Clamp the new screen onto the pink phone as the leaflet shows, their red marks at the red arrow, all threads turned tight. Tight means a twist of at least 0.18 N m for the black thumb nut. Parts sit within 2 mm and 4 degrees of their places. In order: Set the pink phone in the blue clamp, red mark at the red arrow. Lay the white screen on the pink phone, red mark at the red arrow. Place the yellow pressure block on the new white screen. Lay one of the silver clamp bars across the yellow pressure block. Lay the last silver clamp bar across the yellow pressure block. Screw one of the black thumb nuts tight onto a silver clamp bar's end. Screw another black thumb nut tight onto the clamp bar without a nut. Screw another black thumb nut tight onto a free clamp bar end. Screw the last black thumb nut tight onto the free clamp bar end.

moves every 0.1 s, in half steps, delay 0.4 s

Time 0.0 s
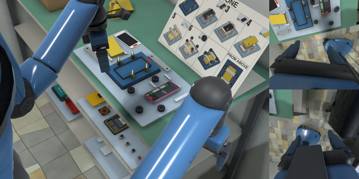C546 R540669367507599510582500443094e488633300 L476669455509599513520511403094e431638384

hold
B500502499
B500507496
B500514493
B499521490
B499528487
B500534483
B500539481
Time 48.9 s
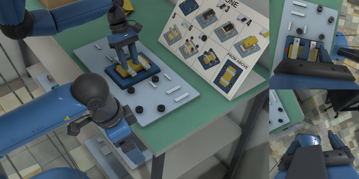C546 R499671376535593512537498407094e405635344 L497697477522592469423497436036e413638457

L499548487508490509500
L500534497
L497516500500500500500
hold
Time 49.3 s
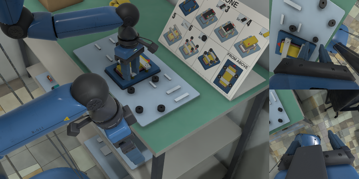C546 R499671375535593512537498407094e405635344 L497702465502600498439500421036e417639459

hold
L500500500
hold
hold
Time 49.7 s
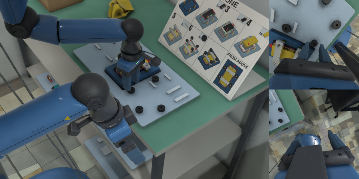C546 R499671376535593512537498407094e405635344 L497708464500600500441500419036e419639459

hold
L500516500
L501532501
L503532500
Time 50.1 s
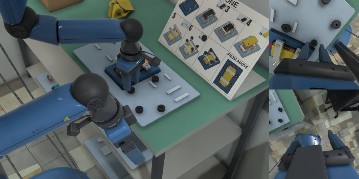C546 R499671376535593512537498407094e405635344 L497708464500600500441500419036e418639459

L501522499
L500512500
L500504500499500499484
hold
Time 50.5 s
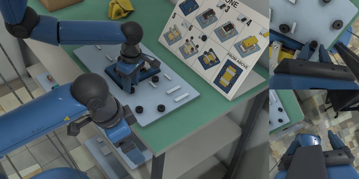C546 R499671376535593512537498407094e405635344 L497713465500600500441500419036e420639459

hold
hold
hold
hold
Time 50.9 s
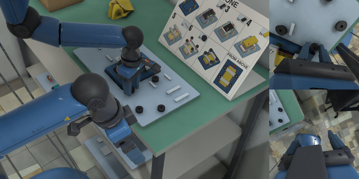C546 R499671376535593512537498407094e405635344 L498715464500600500441500419035e420639459

L500496500500500500493
L500482500500500500504
L499466501
L500446506500494500500
L502434514500482500500
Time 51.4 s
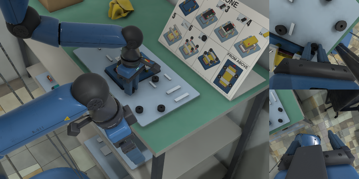C546 R499671376535593512537498407094e405635344 L498715464500600500441500419025e420639459

L503442533501456501500
L503456550501434501500
L504472554500432500500
L506488547500442500500
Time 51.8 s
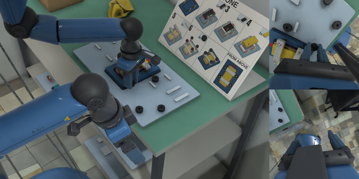C546 R499671376535593512537498407094e405635344 L498704466501600500447500416025e418639459

L503506530501460501500
L500518514501480501500
L500512506500492500500
hold
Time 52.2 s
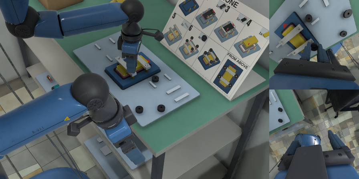C546 R499671376535593512537498407094e405635344 L499697477500600500492500400025e420638459

L500500500
hold
hold
hold
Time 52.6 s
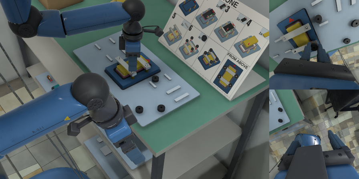C546 R499671376535593512537498407094e405635344 L499699479500600500502500400025e421638460

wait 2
L500502497
L501506499
L500510500
L500510500
L500510500
L500506500
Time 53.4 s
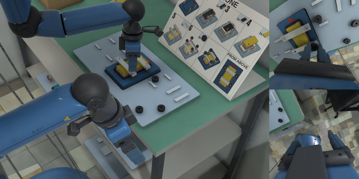C546 R499671376535593512537498407094e405635344 L499700478500600500501500400025e421638460

L500502500
hold
hold
L500500500500550500500
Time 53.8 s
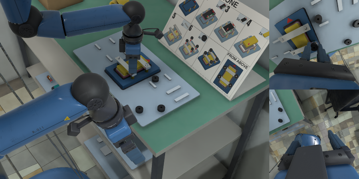C546 R499671376535593512537498407094e405635344 L499702478500600500501500400025e421638460

L500502500501600499500
L500500500501614499500
L500500500500614500500
L499500499500616500500
